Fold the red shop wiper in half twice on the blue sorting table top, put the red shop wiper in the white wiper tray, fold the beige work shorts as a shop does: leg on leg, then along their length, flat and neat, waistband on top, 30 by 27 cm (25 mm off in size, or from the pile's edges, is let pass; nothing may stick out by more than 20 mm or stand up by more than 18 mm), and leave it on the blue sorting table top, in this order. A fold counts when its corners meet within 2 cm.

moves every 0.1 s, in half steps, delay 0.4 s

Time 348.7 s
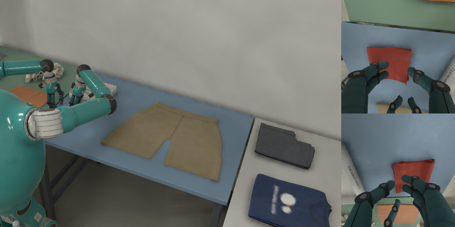C537 R398802652471596507469498405012t500486645i512514646m488514646e451750582 L372806653516598493531502595040t500529645i512472646m488472647e290752640

R512516498509500524500t500495502 L497520486503502507500
R511516500509500524500 L497520486503500507500
R508516499508500522500 L498518488503500507500
R508518499508500522500 L498518490502500506500
R506516500508500521500 L500516494501500504500
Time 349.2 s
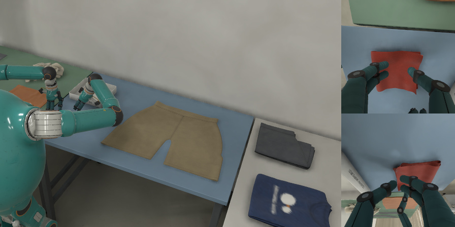C537 R402806651450585518467500406009t500487645i512512646m488513646e458758572 L372812648506600498534500594040t500529645i512472646m488472647e294753639

R504514499506500517500 L500514496501500504500
R502510499505500513500 L499508498501500504500
R500508500504500509500 L500506500
hold
R500502500501500502500
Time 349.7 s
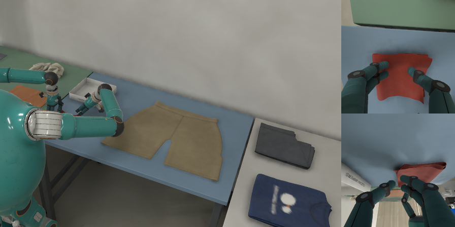C537 R404810651437574523467501406010t500486645i512512646m488513646e460766566 L371816646501600500534499594040t500529645i512472646m488472647e296755639

hold
hold
hold
L500502500
L500504500
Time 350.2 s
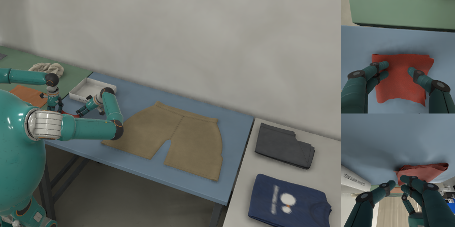C537 R404811651433570524467501406010t500486645i512512646m488513646e459768564 L371817645500600500534500594040t500529645i512472646m488472647e297755638

L500504500
L500502500
L500502500
L500504500
L500504500
L500504500
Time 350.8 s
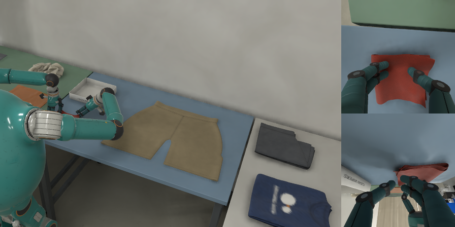C537 R404811651433570524467501406010t500486645i512512646m488513646e459768564 L371818646500600500534500594040t500529645i512472646m488472647e297755638

L499504498
hold
L500502496
L497504493
L496504491
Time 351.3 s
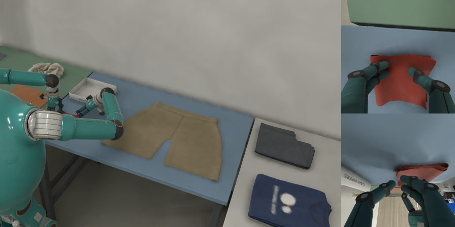C537 R404811651433570524467501406010t500486645i512512646m488513646e459768564 L371819645500600500534500594040t500529645i512472646m488472647e297756638

L497502493
L497502493
L498504494
L498504494
L498504494
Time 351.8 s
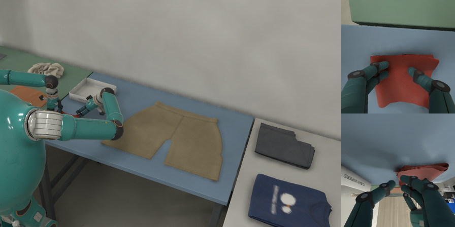C537 R404811651433570524467501406010t500486645i512512646m488513646e459768564 L371820644500600500534499594040t500529645i512472646m488472647e296757638

hold
L500504500
L500504500i500499501
hold
hold
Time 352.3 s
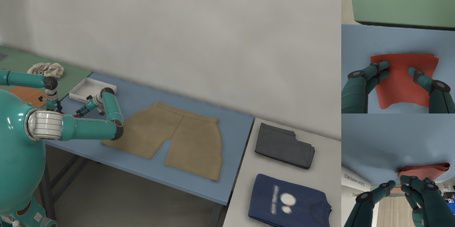C537 R404811651433570524467501406010t500486645i512512646m488513646e459768564 L370820642500600500534499594040t500529645i512473646m488473646e295757638

Lm500499501
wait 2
R500496500499500498500t500492500i500509500m500508500 L500498500t500495500i500504500m500504500
R499494498497500497500t500487500i500513500m500512500 L500490500
R497492497496500495500 L501482502499500498500
R494490496497500493500t500493500m500507500 L500476506499500496500t500496499i500504499m500504499
R491492493496500489500 L500474511494500496500t500492497i500507498m500508498
R487496488494500485500e506478511 L502474516490500497500t500498500i500502500m500502500
R481498488494502483500e505476513 L504476526486500497500t500502501i500499501m500499501
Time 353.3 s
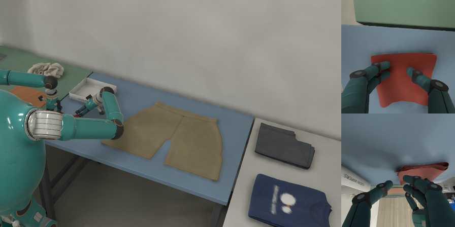C537 R403810651435572523467500406030t500476646i512522646m488522646e460767565 L370818642501600500534500594032t500525645i512476646m488476647e295756638

R474500486493502481500 L503480535484498497500
R468500484493500481500 L500482540482498498500
R466500483493498481500 L501486542482500498500
R466500483493500481500 L503490542482500498500i500499500m500499500
R467502485491500482500 L501494536482498498500
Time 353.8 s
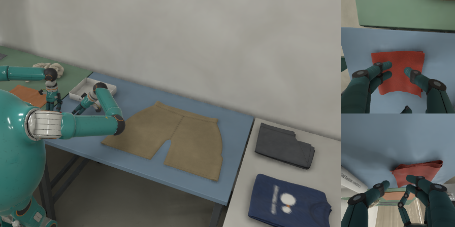C537 R398809647448583519466500406035t500473646i512525646m488525646e460762568 L371811649504599488533510594028t500523645i512478647m488478647e295753639

R470506483491500482500 L500500530483498500500
R470508482491500482500 L502506527483498500500
R471514481489500483500 L501510525484498502500
R474518482489498483500 L500514522484498502500
R477520485492498484500 L499516515485498501500
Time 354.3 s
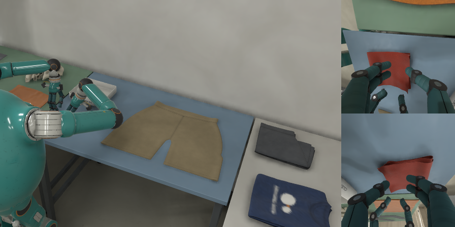C537 R391810643462591513466499406035t500473646i512525646m488525646e456758575 L371809658506596472532524591030t500524645i512477647m488477647e301751639

R481518488493500486500 L500514511487500500500
R486514490495500491500 L501512508491500499500
R491510493497500493500 L500510506494498500500
R494506496
hold
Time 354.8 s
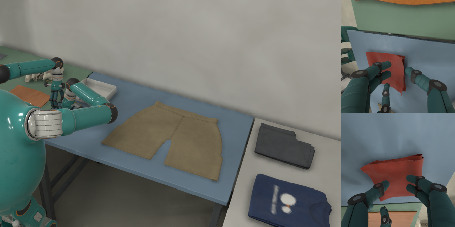C537 R384815638477597505466496406035t500473646i512525646m488525646e449757581 L371813663506590457531539587030t500524645i512477647m488477647e313751637

hold
R499506498
R499510498 L500502500
R500512500502500499500
R500512500
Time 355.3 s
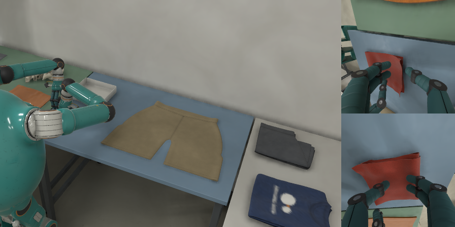C537 R383816637480598504466497406035t500473646i512525646m488525646e448757582 L371814663506589455530541586030t500524645i512477647m488477647e316751636

R499508498
hold
hold
hold
hold
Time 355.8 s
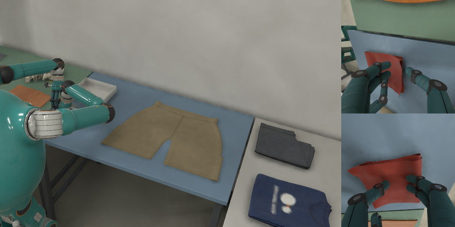C537 R383819637480598505466497406035t500473646i512525646m488525646e448759582 L371814663506589456530541586030t500524645i512477647m488477647e316751636

R500502500
hold
R500504500
R500504500
R500504500
hold
R500502500
R500502500
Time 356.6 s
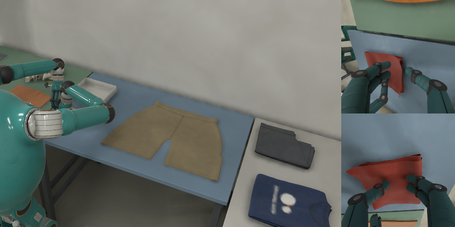C537 R383820637480598505466497406035t500473646i512525646m488525646e448759582 L371814663506589456530541586030t500524645i512477647m488477647e316751636

Ri500500501
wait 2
R500502500 L500502500
L500506500
L499508498
Ri500501500 L499510498
L497512499
L496514495
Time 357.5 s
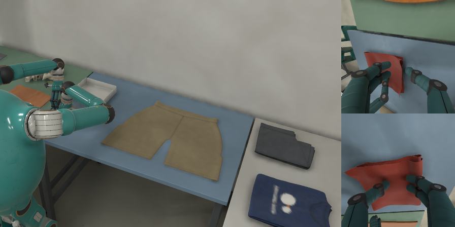C537 R383820637480598504466497406035t500473646i512525647m488525646e447759582 L371814663506589456530541586030t500524645i512477647m488477647e316751636

L495510493
L495508493
L496504491
L498502488499502498500
L496500489
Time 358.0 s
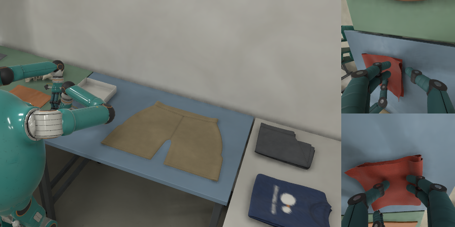C537 R383820637480598504466497406035t500473646i512525646m488525646e447759582 L370817662506589455530541586030t500524645i512477647m488477647e314753636

Ri500501501 L496498491500500500500
L497492493
L497488493
L496488491
L496490489
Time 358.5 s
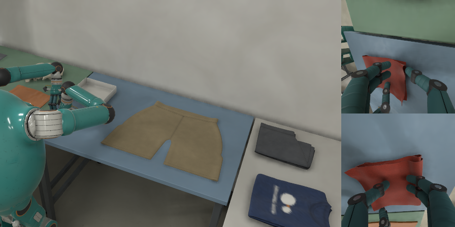C537 R383820637480598504466497406035t500473646i512525646m488525646e447759582 L369818659506589456531541586030t500524645i512477647m488477647e310755636

L494494489
L495498491
L498502494
L500506496
L501508497
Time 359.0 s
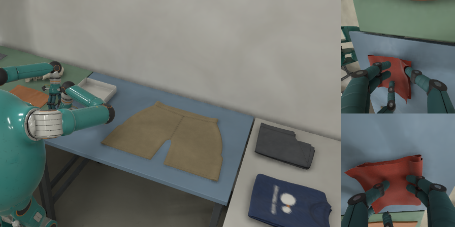C537 R383820637480598504466497406035t500473646i512525647m488525646e447759582 L368815657506589456531540586030t500524645i512477647m488477647e305755637

L499506498
L499504498
hold
hold
hold
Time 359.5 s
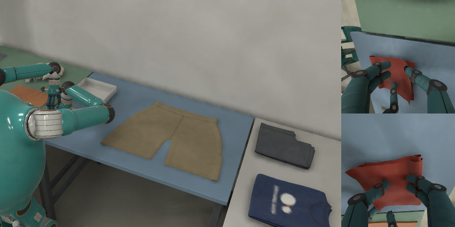C537 R383820637480598504466497406035t500473646i512525647m488525646e447759582 L368816656506589456531541586030t500524645i512477647m488477647e304756637

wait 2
L500504500
L500506500
L500506500
L500506500
L500506500
Ri500502500 L500506500
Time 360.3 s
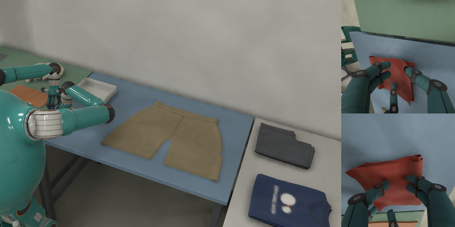C537 R383820637480598504466497406035t500473646i512525647m488525646e447759582 L367817655506589456531541586030t500524645i512477647m488477647e304757637

L500506500
L500506500
Lt500502501
hold
hold
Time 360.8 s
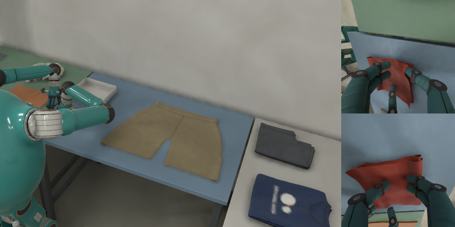C537 R383820637480598504466497406035t500473646i512526647m488525646e447759582 L368818656506589456531540586029t500523645i512477647m488477647e305757637

Lt500504502
Ri500501501 L497506499
Lt500505502
hold
R499502498 Lt500506502
R499502496
R498500494i500502501
R498502494 L499506498t500507502
R499502496i500503501
hold
R499502498 Lt500508502
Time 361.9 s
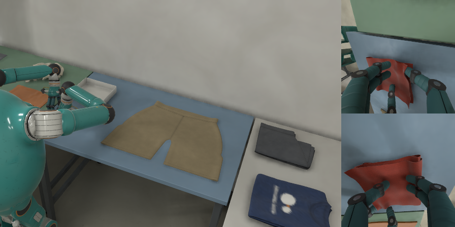C537 R383820636480598504466497406035t500473646i512524646m488525646e448759581 L368818656506590456531540586028t500522645i512477647m488477647e305757637

L499504498
Ri500504501
L498506501t500508502
hold
hold
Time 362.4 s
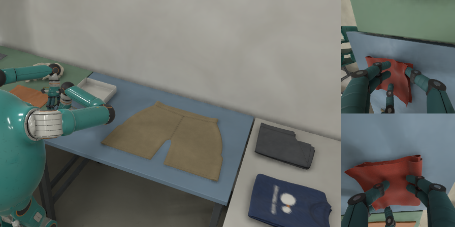C537 R382820635480598505466497406035t500473646i512524647m488525646e448759581 L368818656506590456531540586029t500523645i512477647m488477647e305757637

Lt500508502
hold
R500502500 Lt500509502
R499502498i500504501
R499502496
R500502496 L500506500
R500502496
R499502496i500503500
R499502496
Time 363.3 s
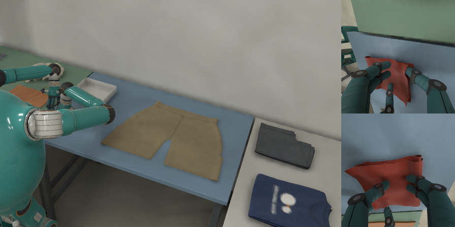C537 R382820634480598505466497406035t500473646i512526647m488525646e448759581 L368818656506589456531540586030t500524645i512477647m488477647e305757637

hold
Lt500509501
hold
Ri500502501
L498504501t500509502
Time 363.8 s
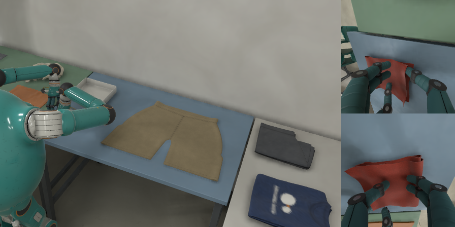C537 R382820633480598505466497406036t500473646i512526646m488525646e448760581 L368818655506589456531540586030t500524645i512477647m488477647e305757637

L498506501
Lt500508502
Ri500501501 L498506501t500498501i500505500m500505500
L499502498t500496501
L499500498499498503500t500496500i500505500m500505500
L501500497t500495500i500505500m500506500
Lt500494500i500505500m500505500
L502502499i500505500m500506500
Ri500501500 L503502501t500495500i500505500m500506500
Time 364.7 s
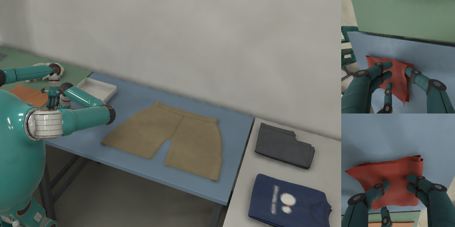C537 R382820633480598504466497406036t500473646i512526647m488525646e448760581 L368818655506589456531541586024t500522646i512481647m488481647e304757637

L503502503t500495500i500505500m500506500
L502502506t500495500i500505500m500506500
Ri500500501 L502504506t500495500i500505500m500506500
Ri500499500 L502504506t500495500i500506500m500506500
L502504506t500495500i500506500m500506500
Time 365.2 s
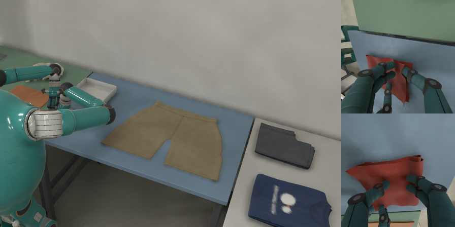C537 R382820633480598505466497406036t500473646i512526647m488525646e448760581 L368818655506589455530541586009t500515646i512488647m488489647e306757637

Lt500495500i500506500m500506500
L501502504t500494499i500506499m500505499
Lt500493499
Lt500495498m500505498
Lt500490495i500509496m500509496
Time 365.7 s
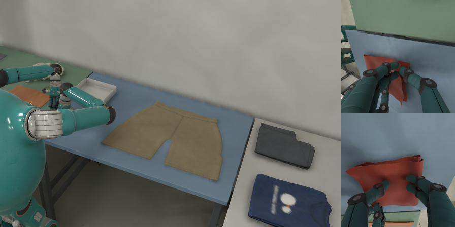C537 R382820633480598504466497406035t500473646i512526647m488525646e448760581 L369819657506589455530541586000t500509647i512495648m488496648e308757636

Lt500485492i500513494m500513494
Lt500484492i500514494m500514494
Li500513494m500513494
hold
hold
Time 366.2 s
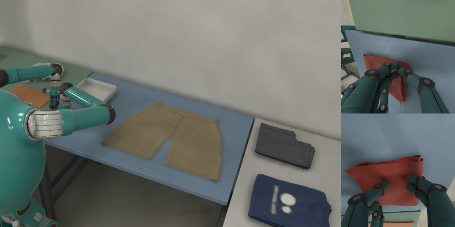C537 R382820633480598505466497406035t500473646i512526647m488525646e448760581 L369819657506589455530541586000t500508646i512495648m488497648e308757636

R500496500501500502500
R502490499t500505499i500497499m500497499
R504482499503500501500t500509498i500494499m500494499 L501498502501500497500
R506476498503498501500t500511497i500492498m500492498 L499496503
R508476499501500504500t500498501i500501501m500501501 L498496501
R508480499i500503501 L499496498
R506490498t500493502
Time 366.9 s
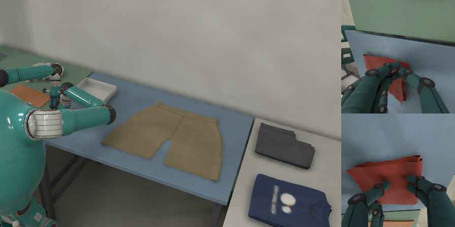C537 R382818633479598505466498406032t500475645i512524646m488524646e450759580 L369819657506589455530541586000t500507646i512496647m488499647e307757636

hold
L500500500
R500500500
R504496500
R510494498501500502500 L500498500
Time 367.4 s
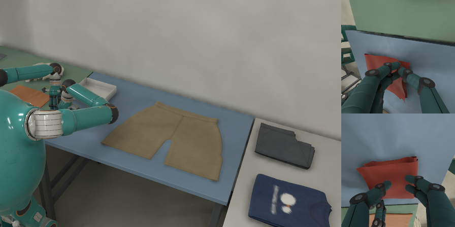C537 R384814633477597506466498406031t500475646i512523647m488524647e452757579 L369818657507589456531540586000t500507646i512496647m488499647e307757637

R516490498499500503500 L499496498
R523486498498500505500 L499492498
R529482502498500505500 L499490496
R532482505498500507500 L499488496
R531482510496500508500 L496488495
R529484515496500508500 L498486494
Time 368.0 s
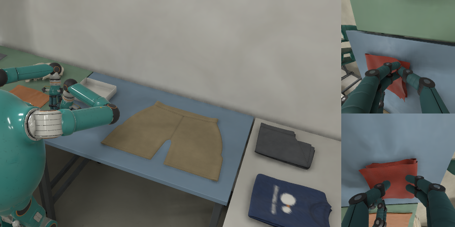C537 R386812633476597506466497406032t500475646i512524647m488524647e455756577 L369817657507589456531540586000t500507646i512496647m488499647e306756637

R526486524494500507500 L497484493
R526490531492500507500 L496482491
R527492533492500507500 L495482491498500501500
R526492535494502507500 L496482489
R523494534494502507500 L497478486
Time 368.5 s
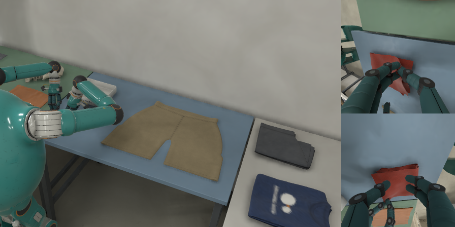C537 R395806636469595502467491406032t500475646i512524647m488524647e458754575 L368813655507590456531540586000t500507646i512496647m488499647e303756638

R518498532494500507500 L494478485502500499500
R510502533491500505500 L492476484504500499500
R503504537491500504500 L493476481506500498500
R496508536493500503500 L493476481506500498500
R490510531494500502500 L493480481504500499500
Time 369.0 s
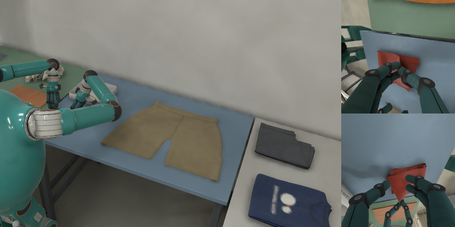C537 R402805645462592496467482407032t500475646i512524647m488524647e454752580 L367807652507590456531540586000t500507646i512496647m488499647e299755638

R491510522496500500500 L494484485504500499500
R494506517497500499500 L496488489
R495504510 L498492494
L499498498500502500500
R501500502500502500500
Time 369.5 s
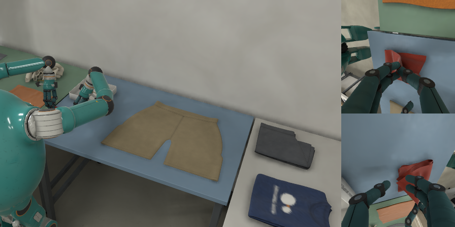C537 R401806653459591489468475409032t500475646i512524647m488524647e443751588 L365802648508591460531535588000t500507646i512496647m488499647e292754639

L500500500500500500500
R500500500
hold
hold
L502504499
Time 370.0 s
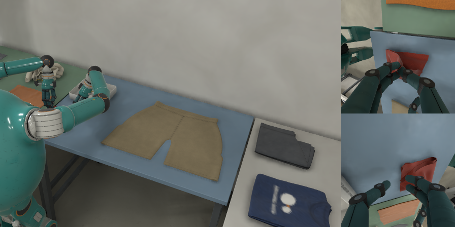C537 R400807655460591489467474409032t500475646i512524647m488524647e441751590 L365800647508592461532534588000t500507646i512496647m488499647e292754639

L503508503498500501500
L504514505496500501500
L507518506494500502500
L508522510494500502500
L509524512494500502500
L508524510
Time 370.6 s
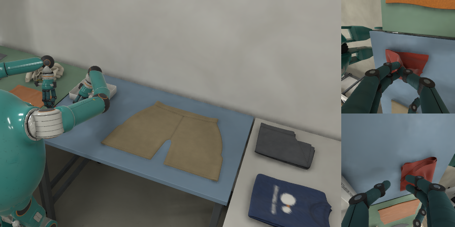C537 R400807655460591489467474409032t500475646i512524647m488524647e441751589 L365802647508591460531535588000t500507646i512496647m488499647e293754639

L508524510498500501500
L507524512
L507524512
L507524512
L507524512
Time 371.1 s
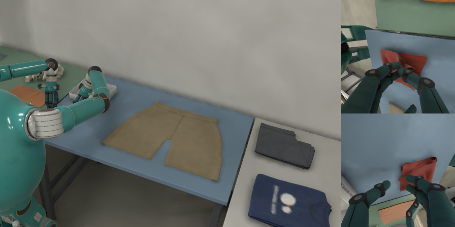C537 R400807655460591489467474409032t500475646i512524647m488524647e441751589 L367809650506589456531541586000t500507646i512496647m488499647e299756638

L504522511
L502520510
L501516508
L501510504
L501504502
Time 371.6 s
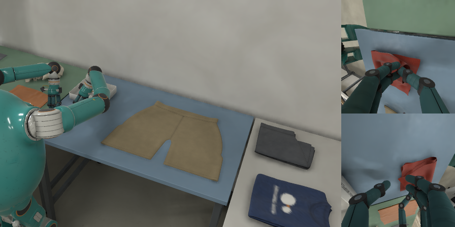C537 R400807655460591489467474409032t500475646i512524647m488524647e441751589 L369815653506589455531541586000t500507646i512496647m488499647e304758637

hold
hold
R497500497500496500500t500492500i500508500m500508500 L498498501
R494500496500494500500t500484500i500517500m500517500 L497494499
R491500493502492499500t500482500i500518500m500518500 L497488497502498499500
